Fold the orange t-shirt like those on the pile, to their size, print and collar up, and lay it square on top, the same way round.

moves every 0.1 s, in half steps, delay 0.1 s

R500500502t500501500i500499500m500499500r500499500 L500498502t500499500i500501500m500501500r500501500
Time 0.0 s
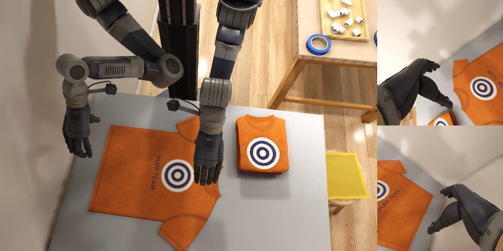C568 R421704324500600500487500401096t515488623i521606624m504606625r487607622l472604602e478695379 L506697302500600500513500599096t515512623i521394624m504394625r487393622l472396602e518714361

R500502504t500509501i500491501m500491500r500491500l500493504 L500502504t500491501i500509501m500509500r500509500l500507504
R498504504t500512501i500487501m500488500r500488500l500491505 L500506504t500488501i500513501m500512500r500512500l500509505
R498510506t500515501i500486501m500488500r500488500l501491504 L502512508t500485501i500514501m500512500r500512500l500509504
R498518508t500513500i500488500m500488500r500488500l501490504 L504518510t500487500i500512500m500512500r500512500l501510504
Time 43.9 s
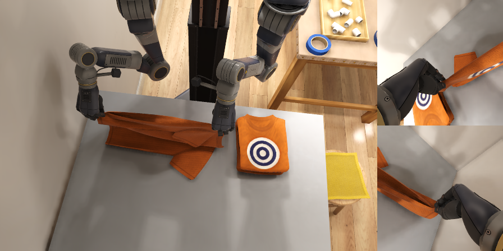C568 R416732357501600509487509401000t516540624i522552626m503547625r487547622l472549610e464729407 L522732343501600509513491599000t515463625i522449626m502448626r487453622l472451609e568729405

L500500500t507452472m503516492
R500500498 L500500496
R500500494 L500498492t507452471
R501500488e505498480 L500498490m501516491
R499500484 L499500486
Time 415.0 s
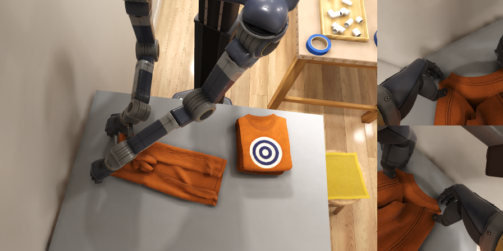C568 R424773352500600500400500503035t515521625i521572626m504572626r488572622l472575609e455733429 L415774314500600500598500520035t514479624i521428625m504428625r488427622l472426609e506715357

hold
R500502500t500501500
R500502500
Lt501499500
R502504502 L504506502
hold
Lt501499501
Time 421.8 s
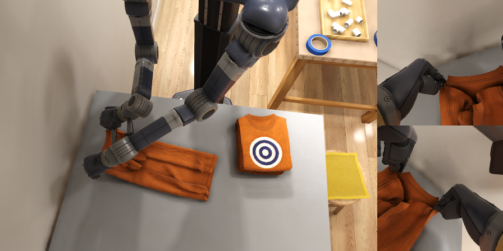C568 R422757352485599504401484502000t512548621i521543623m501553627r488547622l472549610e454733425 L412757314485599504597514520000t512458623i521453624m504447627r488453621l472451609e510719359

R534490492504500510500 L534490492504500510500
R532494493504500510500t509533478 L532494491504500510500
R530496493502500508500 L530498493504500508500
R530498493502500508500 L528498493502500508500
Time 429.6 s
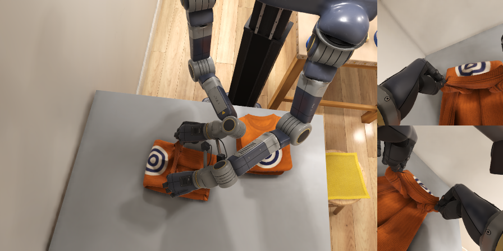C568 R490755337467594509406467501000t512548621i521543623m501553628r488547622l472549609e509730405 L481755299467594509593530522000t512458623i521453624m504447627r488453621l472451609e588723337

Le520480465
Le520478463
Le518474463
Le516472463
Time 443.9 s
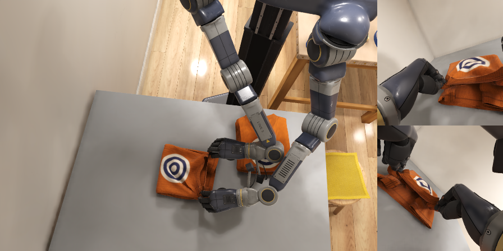C568 R520764327441579517420441497000t512548621i521543623m501553628r488547622l472549609e538710383 L510765289441579516580554525000t511456622i521454624m502446627r488453621l472451609e610724342

R506504500498500496500 L506504500
R506504500 L506504500500500498500
R506502502 L506502502500500498500
R504500502500500498500 L504500502498500498500
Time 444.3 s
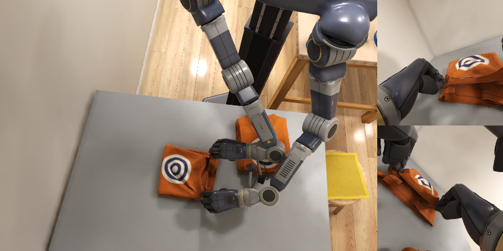C568 R521766326442580516419442497000t512548621i521543623m501553628r488547622l472549610e539707381 L512766288443580516581553525000t511456622i521454624m502446627r488453621l472451609e611724342

R500500502 L502500502
hold
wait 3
R500496502498500500500t509531481i497483490r500501500 L500498502500500498500t509464478i497520489m503517491
R502496502498500498500t506516492i499495497m503493494r499508501l499506501 L502496502t507478489i499505497m502506495r499492502l498494501e509492488
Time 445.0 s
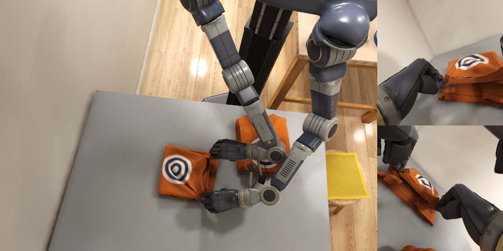C568 R522766326443581516418443497000t512548621i521543623m501553628r488547622l472549610e539708381 L512766288443581516581552525000t511456622i521454624m502446627r488453621l472451609e611724341

R502496504t504489501i500516502m502509498r499519501l499518501 L502494500498500498500t504505500i501485502m501491498r499482502l498483501
R502494504500500498500t503473504i501527503m502517498r499522500l501522500 L502494500498500496500t503524503i501475502m501486499r500478501l500477500
R502494502498500496500t503469505i500521502m502518499r501514499l501518499 L502494502t503529503i500477501m501485498r501486499l502482499
R502494502t502479502i499516500m502512499r501509499l501509499 L504494502500500498500t502521502i499482500m501489499r501491499
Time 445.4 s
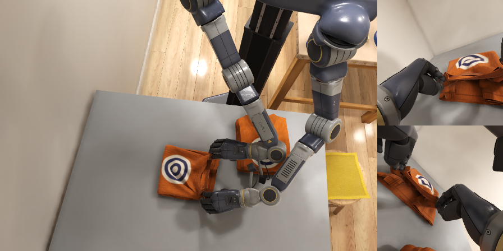C568 R522765326445582516417444497016t514533623i522562626m503565626r487567622l472568610e539709383 L513765288445582515583551525016t514467624i522438626m504434626r487434623l471432610e613723340

R502494502500500498500t500494500i499506499m501504499l500504499 L504494502498500496500t500506500i499489499m500496499l501496499
R504494502500500496500 L502494502i499493499
R504494502498500496500m500499500 L502494502500500498500
R502496502t500501500 L504494502500500496500t500499500
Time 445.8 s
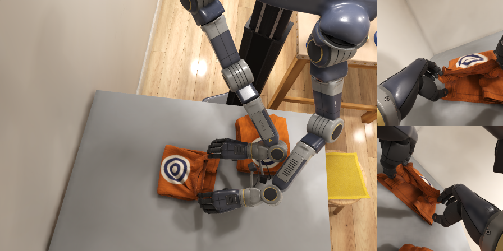C568 R523764326447583515415447498036t515521624i521571625m504573625r488572622l472574609e539710384 L514765288447583515584549525039t515479624i521424624m504427625r488428622l472425609e614723340

R502496502498500498500i500501501m500498501 L504494502498500496500i500500501m500501500
R502494500498500496500 L502494500i500501501
R502494502 L502494500498500498500i500502501
R502494502500500496500 L502494502i500503500
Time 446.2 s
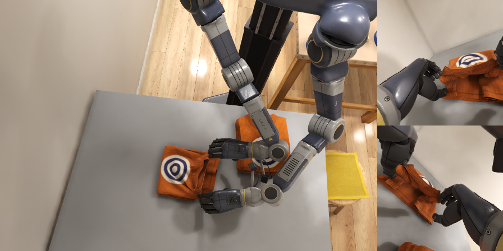C568 R524763325449585514414448498035t515521624i521572626m504572626r488572622l472574609e539711385 L515764287449585514585547524038t515479624i521424625m504428625r488428622l472425609e615722339

R502494502m500500499 L502494502500500498500i500503500
R502496502498500498500 L502496502500500496500i500503500
Rm500501500
L500498502
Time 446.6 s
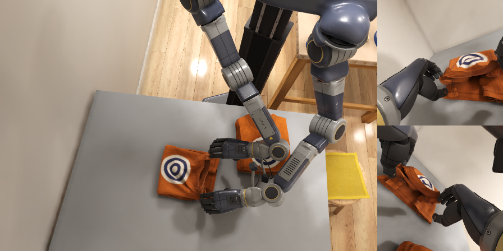C568 R525762325450586514413450499035t515521624i521572626m504571625r488572622l472574609e539711386 L515763287451586514586545524036t515479624i521428625m504428625r488428622l472425609e615722339

hold
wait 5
Rt500495500i500504499m500504500r500505500l501505500 L500498502t500505500i500494500m500495500r500494500l500495500
R500496502500500498500t500492500i500508499m500508500r500508500l501508500 L500496500498502500500t500508500i500491500m500492500r500491500l501494500
R500494504 L498494498498502498500l501494500
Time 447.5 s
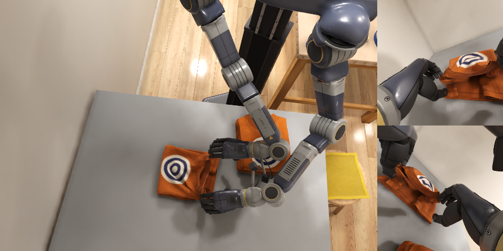C568 R525762325451586514413450499043t515518624i521576625m504576626r487577622l473579609e539711386 L515763287451586514586546523044t515482624i521423625m504424625r488423622l472421609e615721339

R498492504500498496500i500504500r500504500l500504500 L498492498m500496500l500496500
R498490504 L498490496498500496500
R498488504498498494500 L496488494496502494500
R498488504498498492500 L496488492496502494500
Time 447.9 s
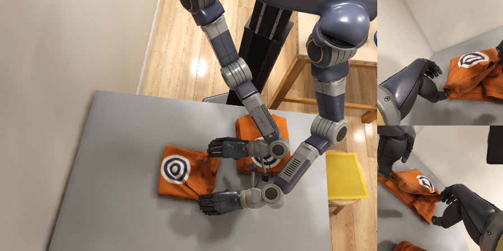C568 R525760325453588513412453497051t515514624i521580625m504580626r487581622l473583609e539714388 L515761285454588513588543522052t515486624i521419625m504420625r488419622l472417609e615720336

R498488504500496492500 L496486492496504492500
R496486506500496492500 L494484492494506492500
R496486506498496490500 L494484492494506492500
R496486504499496488500 L496486492494506490500
